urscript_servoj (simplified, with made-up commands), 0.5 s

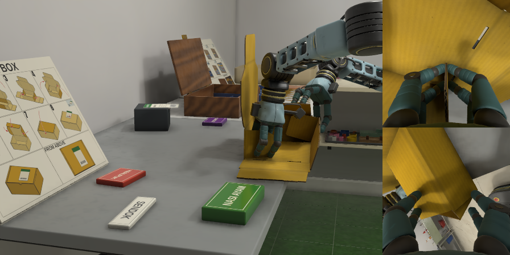R joints 17 39 -22 110 -103 68 -25, 479 -109 880, 26 73 -63, -46 -48 -74, 89, tips 19 -53 131, 19 53 131, -19 53 131, -19 -58 130. L joints 87 16 -108 67 -94 69 170, 574 92 817, 15 6 -99, -44 90 -1, 0, tips 18 7 126, 19 -6 127, -19 -5 126, -19 9 127. Torso joints 659. Base. Camera 372 1392 1139, 28 -94 -19, -96 -29 -1
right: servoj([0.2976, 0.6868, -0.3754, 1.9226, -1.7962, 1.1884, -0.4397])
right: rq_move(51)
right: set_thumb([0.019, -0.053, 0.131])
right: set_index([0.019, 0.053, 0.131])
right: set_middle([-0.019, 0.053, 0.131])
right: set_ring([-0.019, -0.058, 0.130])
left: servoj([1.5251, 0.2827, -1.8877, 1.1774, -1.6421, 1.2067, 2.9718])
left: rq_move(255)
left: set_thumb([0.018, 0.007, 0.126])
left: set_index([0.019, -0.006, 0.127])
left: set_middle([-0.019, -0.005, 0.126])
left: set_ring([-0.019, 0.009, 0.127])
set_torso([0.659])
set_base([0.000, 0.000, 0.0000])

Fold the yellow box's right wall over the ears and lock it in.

right: servoj([0.3749, 0.6736, -0.4640, 1.9222, -1.9270, 1.1982, -0.5475])
right: rq_move(84)
right: set_thumb([0.019, -0.046, 0.131])
right: set_index([0.019, 0.045, 0.131])
right: set_middle([-0.019, 0.048, 0.131])
right: set_ring([-0.019, -0.047, 0.131])
left: servoj([1.4962, 0.2679, -1.9002, 1.1506, -1.6521, 1.1819, 2.9677])
left: set_thumb([0.019, -0.001, 0.124])
left: set_index([0.019, 0.008, 0.120])
left: set_middle([-0.019, 0.009, 0.119])
left: set_ring([-0.019, -0.005, 0.120])
set_torso([0.657])
